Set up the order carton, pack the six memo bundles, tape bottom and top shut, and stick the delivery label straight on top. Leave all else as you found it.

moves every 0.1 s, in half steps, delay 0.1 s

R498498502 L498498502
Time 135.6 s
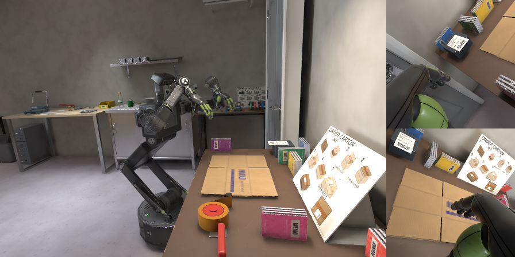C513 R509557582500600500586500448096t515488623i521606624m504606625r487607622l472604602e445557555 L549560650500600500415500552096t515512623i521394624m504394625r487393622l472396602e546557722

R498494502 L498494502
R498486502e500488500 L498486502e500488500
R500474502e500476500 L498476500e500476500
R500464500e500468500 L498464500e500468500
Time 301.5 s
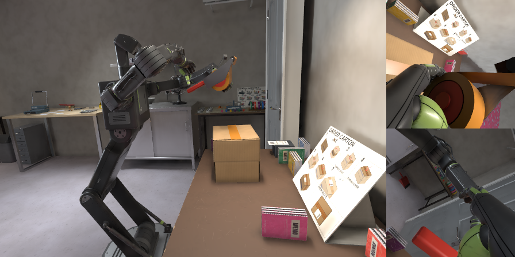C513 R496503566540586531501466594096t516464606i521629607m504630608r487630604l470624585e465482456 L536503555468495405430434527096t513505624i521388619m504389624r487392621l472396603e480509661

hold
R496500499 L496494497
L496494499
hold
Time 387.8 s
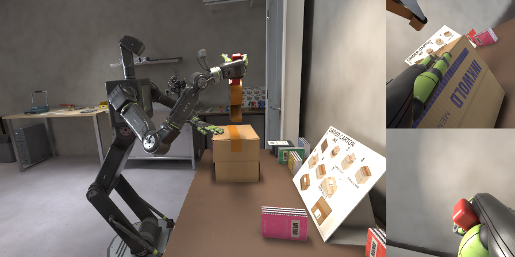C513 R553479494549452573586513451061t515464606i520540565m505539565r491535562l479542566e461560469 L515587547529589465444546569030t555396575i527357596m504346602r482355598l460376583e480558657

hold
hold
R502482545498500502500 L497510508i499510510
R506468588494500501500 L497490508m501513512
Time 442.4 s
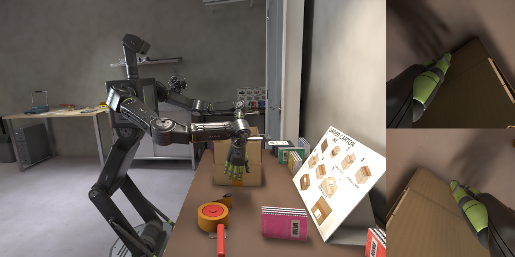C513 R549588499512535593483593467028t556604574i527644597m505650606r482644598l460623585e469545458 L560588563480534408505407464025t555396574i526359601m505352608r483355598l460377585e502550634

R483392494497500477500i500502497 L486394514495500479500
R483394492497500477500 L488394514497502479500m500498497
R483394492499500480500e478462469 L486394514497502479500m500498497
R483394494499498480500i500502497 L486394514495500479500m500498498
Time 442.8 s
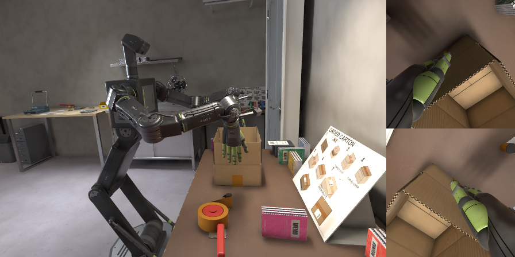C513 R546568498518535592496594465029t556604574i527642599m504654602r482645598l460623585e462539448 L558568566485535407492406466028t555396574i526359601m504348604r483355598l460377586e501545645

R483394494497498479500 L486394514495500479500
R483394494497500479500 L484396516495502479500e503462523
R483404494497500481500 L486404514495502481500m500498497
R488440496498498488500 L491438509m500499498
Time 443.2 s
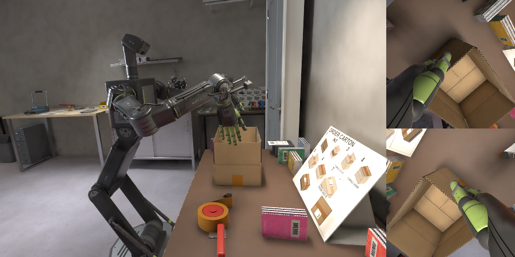C513 R542545496523534591511592463029t556604574i526641600m504654602r482645598l460623585e457530443 L555545568490534407477408469029t555396574i526359601m505346602r483355598l460377586e501538651

R496478499 L495480503499500496500m500500499
Lm500501501
L500500500
hold
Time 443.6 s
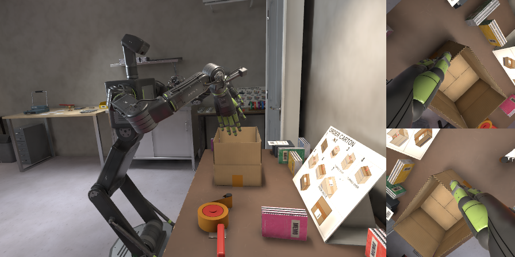C513 R541535495525534591518591461029t556604574i526641600m504654602r482645598l460623585e457528442 L554535570492533406470409470029t555396574i526359601m505346601r483355598l460377586e501535652

hold
R495498503 L494496501
R494498503
L496498501
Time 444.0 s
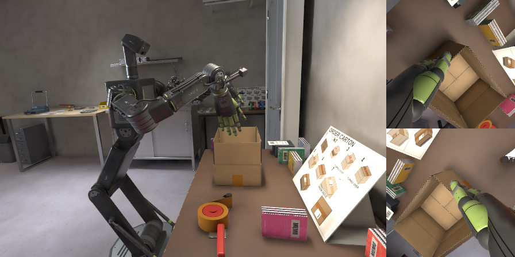C513 R541535495525533591518591462029t556604574i526641600m504654602r482645598l460623585e457528442 L554535570492533406470409471029t555396574i526359600m505346601r483355598l460377586e501535652

R498498502
hold
hold
B500500499
B501502492
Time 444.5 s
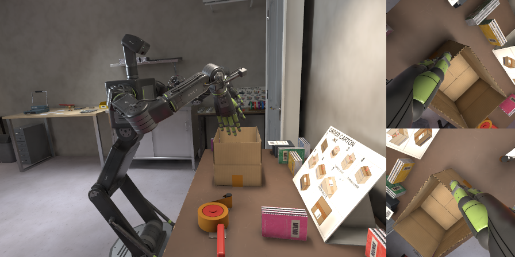C513 R540535495525534591518591462029t556604574i526641600m504654602r482645598l460623585e456528442 L553535570492533406470409471029t555396574i526359600m505346601r483355598l460377586e501535652

B503505482
B504508471
B505511461
B507513451
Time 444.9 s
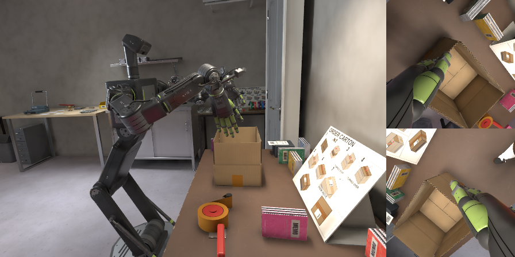C513 R538535491530533589516591461029t556604574i526641600m504654602r482645598l460623585e452528442 L555535564488533406468409472029t555396574i526359600m505346601r483355598l460377586e506535650

B509515443
B509517436
B510519430
B511520426
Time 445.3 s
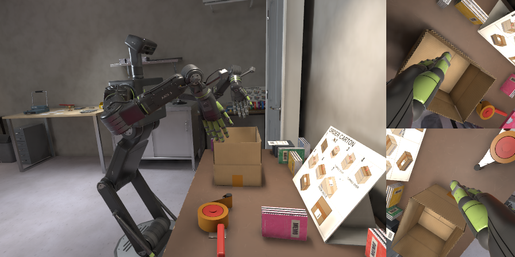C513 R528535477544533583509591459029t556604574i526641600m504654602r482645598l460623585e435528443 L558535546472533410464409478029t555396574i526359600m505346601r483355598l460377586e524535638

B512520424
B512520422
B512520422
B511520423
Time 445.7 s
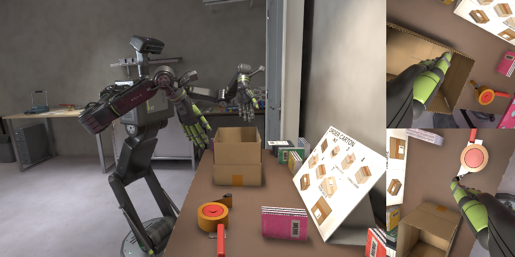C513 R512535460562534571499591458029t556604574i526641600m504654602r482645598l460623585e413528449 L556535521452533419460409487029t555396574i526359600m505346601r483355598l460377586e545535618

B511519427
B510518431
B509517438
B508515445
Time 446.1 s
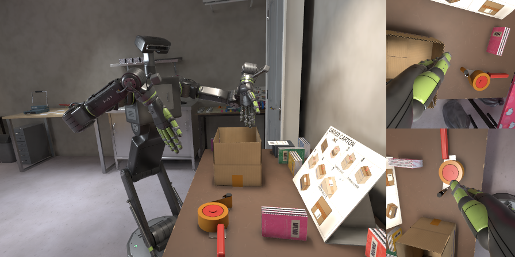C513 R492535448577534555490591459029t556604574i526641600m504654602r482645598l460623585e393528459 L549535498435533432458409496029t555396574i526359600m505346601r483355598l460377586e560535595

B507512454
B505510463
B504507473
B502504483
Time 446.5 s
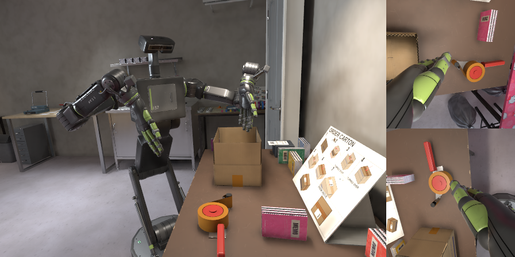C513 R478535442584534542483591461029t556604574i526641600m504654602r482645598l460623585e382528469 L542535482425533443458409503029t555396574i526359600m505346601r483355598l460377586e567535578

hold
hold
hold
hold
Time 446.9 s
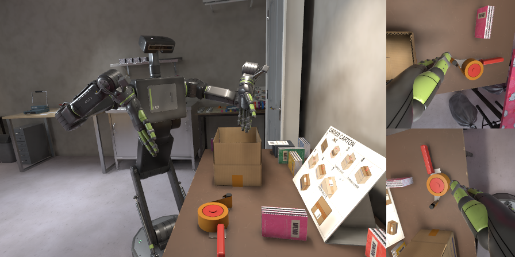C513 R475535442585533540483591461029t556604574i526641600m504654602r482645598l460623585e380528471 L540535481424533444458409504029t555396574i526359600m505346601r483355598l460377586e568535575

hold
Lt501500500
Lt513509506i500503503m500503504
Lt523535523i497515513m500515513r501506506l501501501
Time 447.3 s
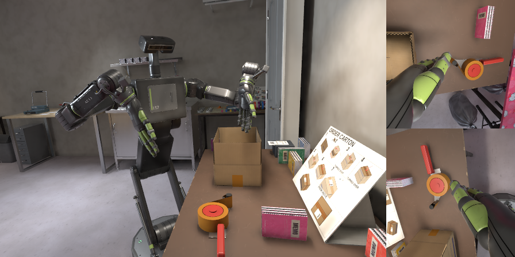C513 R475535442585534540483591461029t556604574i526641600m504654602r482645598l460623585e380528471 L540535481424533444458409504029t556397574i526359600m505346602r483355598l460377586e568535575

Lt512566540i496522517m499527519r503516514l504506507
Lt476588546i496529518m499539519r504529520l508510511
Lt445584530m500530512r504528517l510516514
Lt448553513m500518505r502517509l508512510
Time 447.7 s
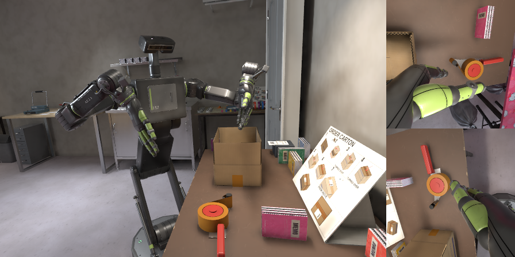C513 R475535442585534540483591461029t556604574i526641600m504654602r482645598l460623585e380528471 L540535481424533444458409504070t562469620i522388622m504380623r486376615l466384594e568535575

Lt470530499m500509501r501512504
Ll502504503
R497498504496498499500 L509500507501502496500t493495500i500507502m500510500r500512501l501506504
R491498505486490502500 L541512526500506484500t494489500i500512501m500513500r500514501l501509505
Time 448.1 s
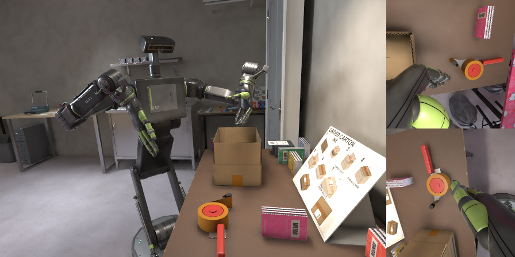C513 R475535442585534541483590461029t556604574i526641600m504654602r482645598l460623585e380528471 L540535481424533445458409504096t521511624i521394624m504393625r487393621l472397603e568535575

R483498504475484505500 L571524542502510470500t495487501i500512501m500512500r500513500l501509504
R481496505471480506500 L586530550503514464500t498490500i500511500m500512500r500513500l501509504
R483496506469480506500 L588528551503514464500t499489500i500511500m500512500r500512500l500508503
R483498506469480506500 L588528551503514464500t500490500i500511500m500512500r500513500l500510502
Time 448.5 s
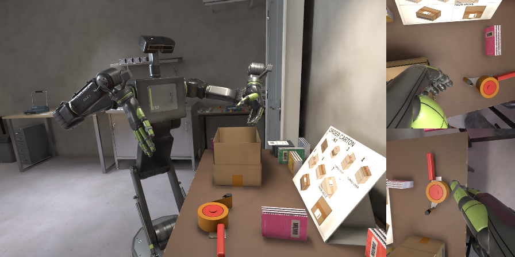C513 R472535442580542543485583446029t556604574i526641600m504654602r482645598l460623585e378527471 L553540488428548450442419507075t515498625i521407626m504407625r487408621l473406607e571534582

R481498505471480504500 L584528548503514466500t500490500i500510500m500512500r500510500l500512501
R481498505471480504500 L582530548503512464500t500497500i500501500m500501500r500504500l500506500
R481498505469480504500 L582530550503512464500t501481497i499509499m500505499r500503500l500504499
R481498505471480506500 L582530550503514464500t500498500i500504500m500502500
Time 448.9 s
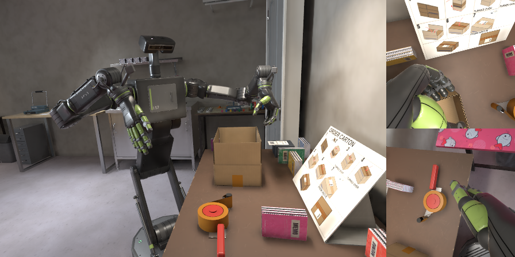C513 R468536443570557543494565425029t556604574i526641600m504654602r482645598l460623585e374527472 L575549500440569460422439513052t515486625i521419626m504419625r487421621l472419610e574532592

R479498505471480506500 L582530548503514464500t500497500i500503500m500503500l500501500
R481498505471480504500 L581532545503512466500t500506501i500499500m500501500e504492547
R481498505471480504500 L579536545502512468500t500503500
R481498505469480504500 L573542544500510472500
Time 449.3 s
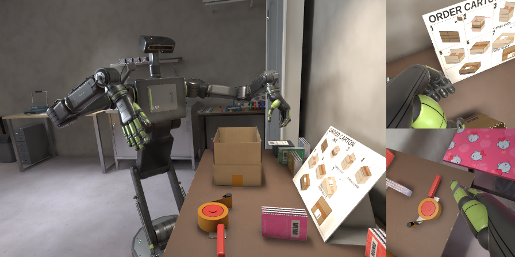C513 R463536444561569539504547412029t556604574i526641600m504654602r482645598l460623585e369526474 L595557511456584467410461520044t515482625i521423625m504422625r488422621l472420609e575531603

R479498505469482504500 L569550542502508474500
R481498507471482506500 L565556539501508478500
R481498505471480506500 L562564537500506482500
R481500505471480504500 L558572534500504486500
